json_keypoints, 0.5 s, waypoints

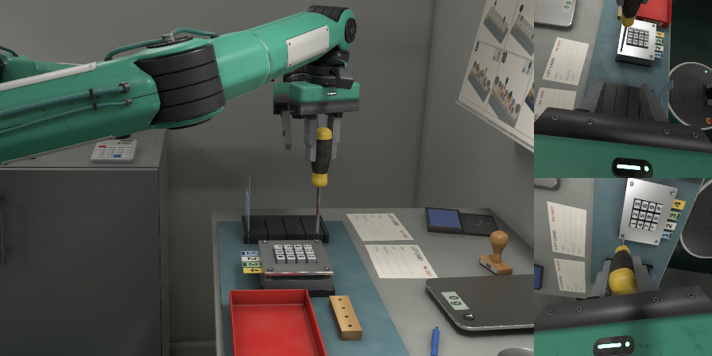R 694 75 217, 0 -1 -100, -94 -34 1, 29. L 689 222 196, -1 -70 -71, -100 1 0, 52. Base. Camera 485 -1105 559, 10 95 -31, 100 -9 3
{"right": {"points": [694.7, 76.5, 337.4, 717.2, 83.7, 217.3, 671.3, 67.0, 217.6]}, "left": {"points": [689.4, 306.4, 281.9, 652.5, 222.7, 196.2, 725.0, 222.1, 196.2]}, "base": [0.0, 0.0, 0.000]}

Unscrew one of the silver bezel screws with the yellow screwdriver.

{"right": {"points": [695.4, 77.3, 341.4, 698.7, 95.2, 221.2, 689.6, 57.0, 221.6]}, "left": {"points": [689.7, 306.5, 281.7, 652.7, 222.8, 196.0, 725.2, 222.2, 196.0]}}
